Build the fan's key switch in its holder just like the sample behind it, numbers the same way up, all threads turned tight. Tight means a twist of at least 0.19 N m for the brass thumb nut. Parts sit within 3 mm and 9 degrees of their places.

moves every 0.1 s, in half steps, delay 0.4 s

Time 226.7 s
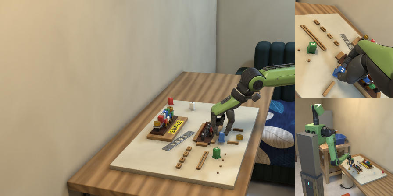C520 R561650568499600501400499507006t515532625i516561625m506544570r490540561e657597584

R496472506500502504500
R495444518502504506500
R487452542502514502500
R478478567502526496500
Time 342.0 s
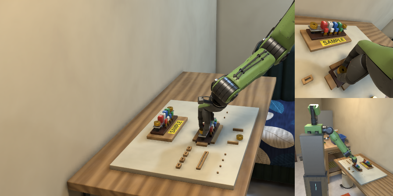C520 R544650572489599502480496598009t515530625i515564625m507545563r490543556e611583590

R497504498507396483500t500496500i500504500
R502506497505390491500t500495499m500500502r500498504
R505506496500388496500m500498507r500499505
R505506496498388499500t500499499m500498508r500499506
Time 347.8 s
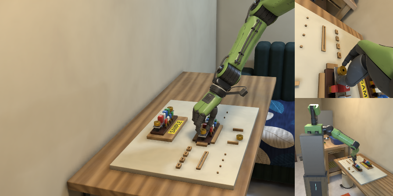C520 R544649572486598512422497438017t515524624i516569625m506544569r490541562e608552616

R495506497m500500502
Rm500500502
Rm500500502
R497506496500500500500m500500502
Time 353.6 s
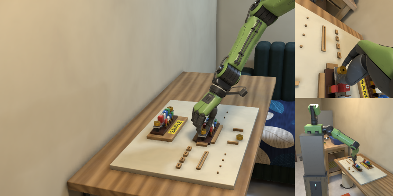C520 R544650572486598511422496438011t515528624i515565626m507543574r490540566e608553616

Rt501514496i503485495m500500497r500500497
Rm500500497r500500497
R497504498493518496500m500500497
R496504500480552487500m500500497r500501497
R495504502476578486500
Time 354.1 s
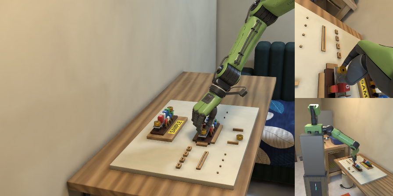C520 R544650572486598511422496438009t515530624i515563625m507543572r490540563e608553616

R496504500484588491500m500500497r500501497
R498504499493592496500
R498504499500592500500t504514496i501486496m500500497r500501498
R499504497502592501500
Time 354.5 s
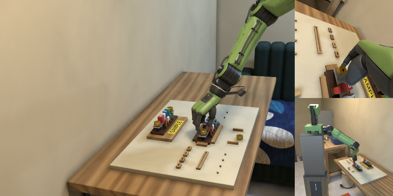C520 R544650572494600505408497460008t514530624i516563625m507544568r490541559e608553616

R499504497502594501500
R501504498502594501500t505515496i502487496m500501498r500501499
R501504498501592503500
R502504497497592510500
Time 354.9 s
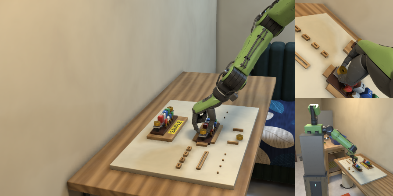C520 R544650572498600502404498526009t513529624i516562625m507544565r490542557e612563612

R505504496494590519500
R505504496495570518500
R502506497499534511500
hold
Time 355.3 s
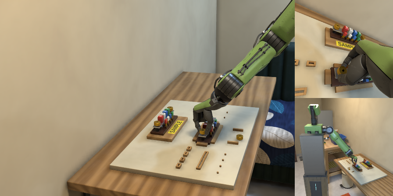C520 R544650572498600502443497582009t514529624i516562625m507545563r490543556e613578598

hold
hold
R499504497501498498500t505513496i501488496
R499504497502490497500t502506499i500495499
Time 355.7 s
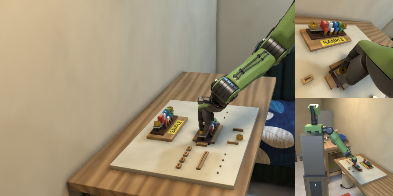C520 R544650572489599502480496598009t514529624i516562626m507545562r490543556e611583590

R497504496502456488500t499500500i500501500
R496504495506418481500t499498500i500502500
R497506496507396483500t499497500i500502500
R499506497505390491500t499497500i500503500
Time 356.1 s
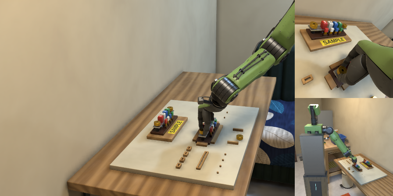C520 R544650572489599502479496598009t515529624i516562626m507545562r490543556e611583590

R501506498501388498500t500497500i500505500m500499504r500499503
R502506497497386501500m500499506r500499505
R504508497496386500500m499500507r500499505
R504506497500388500500m499500506r500499505
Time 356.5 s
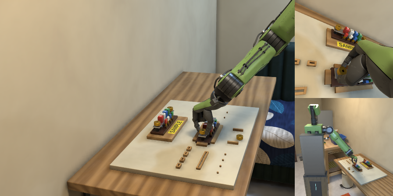C520 R544650572499600503426497568014t514526624i516565626m507545562r490543556e613577599

R503504495515392506500t500501500m500500506r500499505
R503504495528402516500i499500500m500500502r500499504
R500506496520440513500m500500502r500499503
Rm500500501
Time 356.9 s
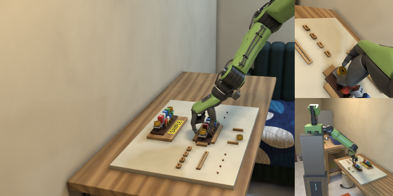C520 R544650572498600502400498491018t514523624i516570626m506544569r490542560e611559613

R497506498502498501500m500500502
hold
hold
hold
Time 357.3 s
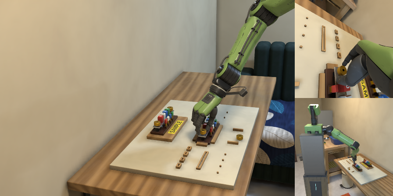C520 R544650572486598511422496438018t515524624i515570626m506543573r490541565e608553616

hold
Rt500505500i500493500
hold
Rt500505500i500493500
Rt500505500i500497499
Rt501503499i501494498
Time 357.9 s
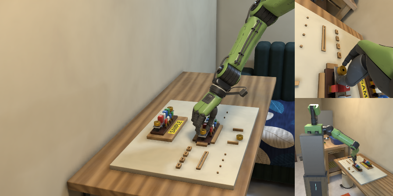C520 R544650572486598512422496438017t515524624i515570626m506543574r490540566e608553616

Rt501508498i502489497m500500498r500500498
Rt501512496i502485496m500500497r500500497
Rt501513496i502485496m500500497
Rt501513496m500500497r500500497
Rt501511497i502488496m500500497r500500497
R497504498491518495500t501506499i501492498m500500497
R496504500477552487500m500500497r500501497
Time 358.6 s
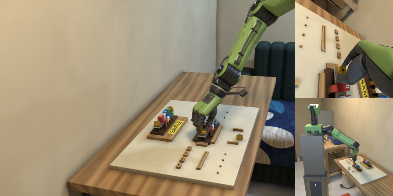C520 R544650572486598512422496438010t515529624i515564626m506544573r490540564e608553616

R495504502476578486500m500500497
R496504500484588491500m500500497
R499502497495592497500t502508498r500501499
R499502497500592500500t503510498i502491498m500501498r500501498
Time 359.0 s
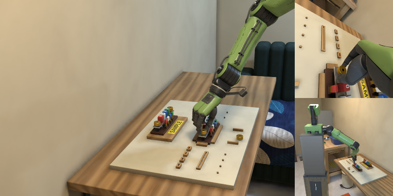C520 R544650572488599510419496442010t514529624i515564626m507544569r490540561e608553616

R500504496502594501500t503511497i501490497m500501498
R500504496502594501500t504513497i502489497m500501498r500501498
R500504496502592501500t504515496i502488496
R500504496501592503500t504516495i502486495m500500499
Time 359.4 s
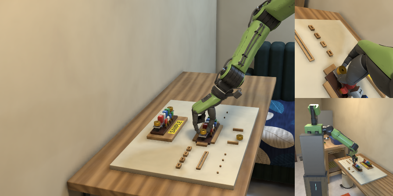C520 R544650572498600501400498501010t514528624i515563626m507544566r490542558e611559614

R503504495497592510500
R505504496494590519500
R503504495495570518500
R502504497499534511500
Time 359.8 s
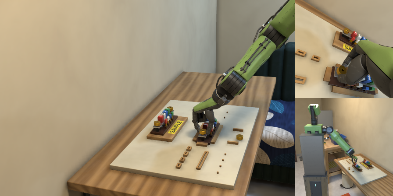C520 R544650572499600503424498565010t513529624i516562626m507545564r490543556e614575602

hold
Rt504512497i502488496
hold
hold
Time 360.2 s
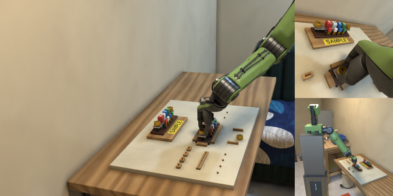C520 R544650572490600502476496597009t514530624i515563625m507545563r490543556e611583590

hold
R501502494
Rt504511498i501491498
Rt504508498i501492498
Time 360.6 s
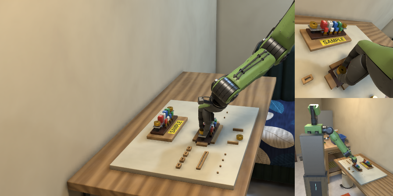C520 R544650572489599502480496598010t514529624i515563625m507545563r490543556e611583590

hold
Rt503507498i501493498
Rt502505499i501495499m500500501r500500501
Rt500502500i500498500m500500501r500500501
R500504496502492497500t500499500i500501500m500500499r500500499
R497504496505456487500t500498500i500502500m500500499r500500499
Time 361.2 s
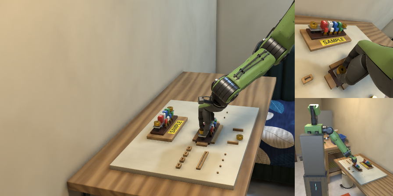C520 R545650572489599502480496598010t516529624i515563626m507545563r490543556e611583590

R496506495507416479500t500497500i500503500
R497506496507396483500t500496500i500504500
R501506498504390493500m500499505r500498505
R502506497499388497500m500499506r500499505
R502506497497386501500m500500506r500500506
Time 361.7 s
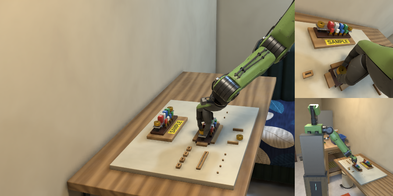C520 R544649572495600502459496591014t516527624i515566626m507545563r490543556e611582592

R502506497496388500500i500500499m499501504r500499505
R504506497500390500500m499501504r500499505
R502506497515392506500m500500502r500498504
R500506496528404516500m500500502
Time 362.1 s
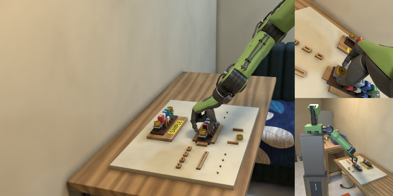C520 R544649572499600503405498531018t516524624i515570626m507544568r490542560e613569607

R500504496520440513500m500500502
R499504497509478505500
hold
Rm500499501
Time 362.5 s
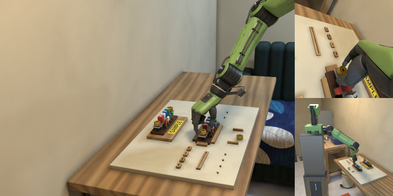C520 R544650572492599507412496453019t516524624i515570625m506544571r490540566e608554616

hold
hold
R497506498m500500501
R495506497
hold
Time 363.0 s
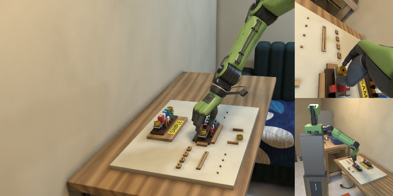C520 R544649572486598512422497438018t516524624i515570625m506544573r490540566e608552616

R497506498
R497506498500500500500
hold
Rt500505500i500496500
hold
Rt500505500i500496500
Rt499505500i500496500
Rt499504500i500496500
Rt499500500i500498500
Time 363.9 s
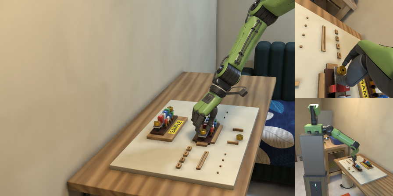C520 R544650572486598512422496438017t516524624i515569625m506543574r490540566e608553616

Rt501505499i501496499m500500499r500500499
Rt501510497i501490497m500500497r500500497
Rt502515496i502487496
Rm500500497r500500497
Rt501515496i502486496m500500497r500500497
Rm500500497
R497506498491518495500m500500497r500500497
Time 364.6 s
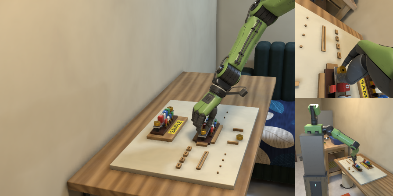C520 R544650572486598512421496438009t515530624i515564625m506544573r490540564e608553616

R493506501477552487500m500500497r500501497
R493506501476578486500
R496506500484588491500t503514496m500500497r500501498
R497506498493592496500
R498506499500594500500m500500497r500501498
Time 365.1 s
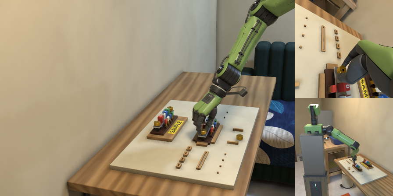C520 R544650572488599510419496442008t515531624i515564625m506544569r490540561e608553616

R499506497503594499500
R499506497503594499500
R499506497502592501500i502487496m500501499r500501499
R501506498501592503500
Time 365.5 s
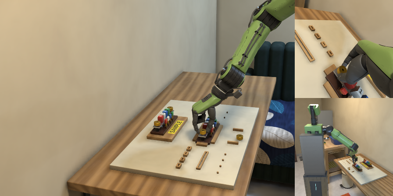C520 R544650572498600501400498501008t515531625i515564625m507544565r490541558e611559614

R504506497497594510500
R504506497495592518500
R505506496495570518500
R504506497499534511500
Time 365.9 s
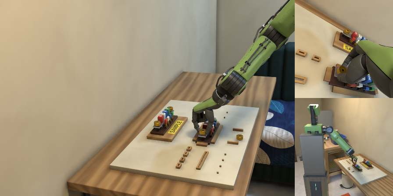C520 R544650572499600503423498564008t515530625i515563625m507544563r490542556e614575602

hold
R501506498500500500500
hold
Rt501507498i501493498
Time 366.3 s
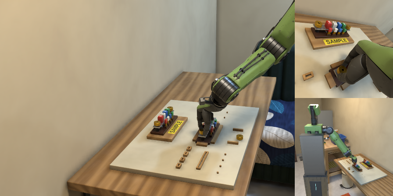C520 R544650571490600502476496597008t515531625i515564625m507545563r490543556e611583590

R499506497500498500500t499500500i500499500
R497504496502474492500t500499500i500502500
R496506495505434482500t500498500i500503500
R495506497506404481500t500497500i500504500
R498506499506392490500t500494500i500504500m500499503r500499502
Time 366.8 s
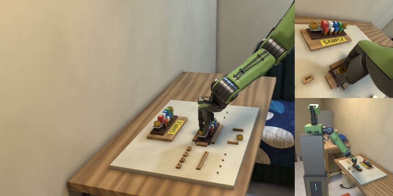C520 R544650572489599502480496598009t516530625i515564625m507545563r490543556e611583590

R501506498502388497500t499495499i500502500m500499506r500499505
R502506497498388499500i500501500r500499505
R503506495497388501500t499500500m500500506r500499506
R502506497497388501500m500500506r500499505
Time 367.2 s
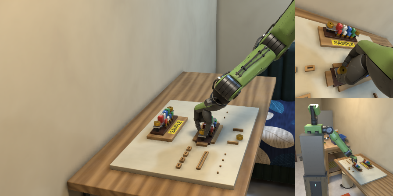C520 R544650572498600503441497581014t516527625i515567625m507545563r490543556e612579596

R502504497507390504500r500499505
R503502495524394511500t500501500
R501504494526418515500
R497504496515460511500
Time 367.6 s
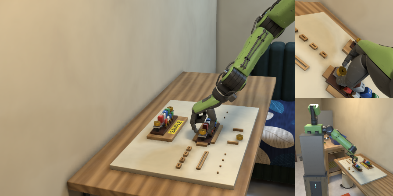C520 R543650572498600502401498512019t515523624i515569625m507544569r490541561e612562612

hold
R497506498
hold
Rt500505500i500495500
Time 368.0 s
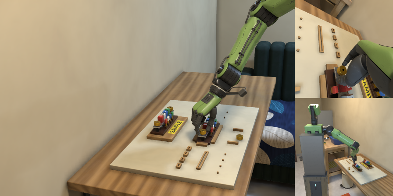C520 R544650572488599511419496441018t515524625i515569625m507543573r490540566e608553616

hold
Rt500505500i500495500
Rt500505500i500495500
Rt500503499i500496499
Rt500508498i501492498m500500498r500500498
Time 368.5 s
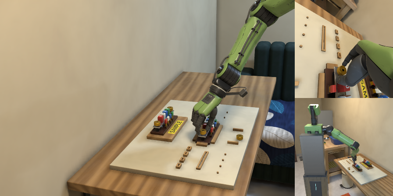C520 R544650572486598512422496438016t515525625i515569625m507543574r490540566e608553616

Rt501512496i502488496m500500497r500500497
Rt501512496
Rt501513496i502487496m500500497r500500497
Rt501511497i502489497m500500497r500500497
R497504496491518495500t501506499i501494499m500500497
R496504500477550487500m500500497r500500497
